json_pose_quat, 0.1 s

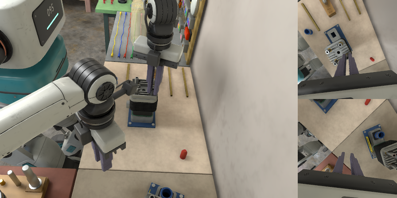R 340 -339 139, 0 0 -100, 63 -78 0, 22. L 459 -90 162, 0 0 -100, 94 -33 0, 10. Base. Camera 417 -621 644, 4 71 -70, 100 2 8
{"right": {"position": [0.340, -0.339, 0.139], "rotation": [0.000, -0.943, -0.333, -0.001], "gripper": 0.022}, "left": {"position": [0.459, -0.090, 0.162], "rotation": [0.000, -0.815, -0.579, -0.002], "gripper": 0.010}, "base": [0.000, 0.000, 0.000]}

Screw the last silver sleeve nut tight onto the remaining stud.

{"right": {"position": [0.339, -0.340, 0.138]}, "left": {"position": [0.458, -0.092, 0.162], "rotation": [0.000, -0.928, -0.373, -0.002], "gripper": 0.000}}
